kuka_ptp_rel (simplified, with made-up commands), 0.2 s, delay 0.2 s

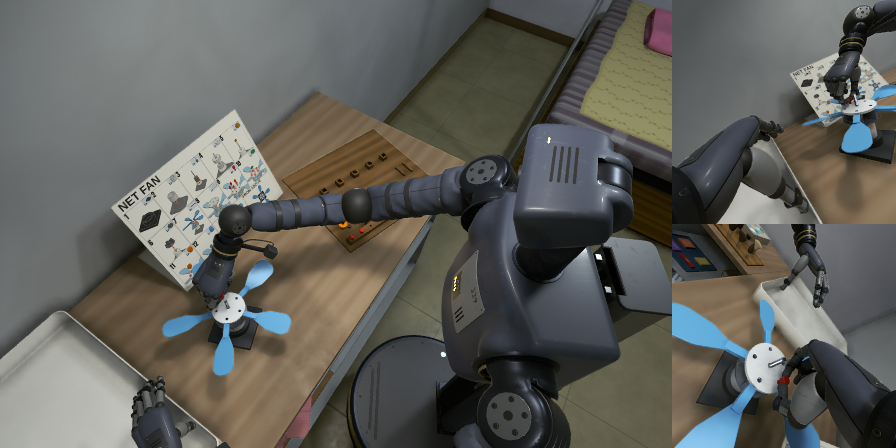R joints 51 12 -36 68 59 -73 -47, 645 -43 129, 13 0 -99, 28 96 4, 2, tips 18 34 106, 18 58 108, 6 44 68, -10 41 60, -22 40 55. L joints 48 41 -46 64 120 -46 -56, 668 213 151, 16 -54 -82, -67 55 -50, 96, tips 15 12 123, 21 -106 124, 4 -106 125, -13 -107 122, -28 -104 102. Torso joints 722. Base. Camera 358 361 1088, 2 -57 -82, -99 -11 5

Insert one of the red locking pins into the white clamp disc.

R: PTP_REL {A1 -0.04, A2 -0.04, A3 -0.02, A4 -0.15, A5 -0.01, A6 0.12, A7 -0.12}
R: GRIP(0.2)
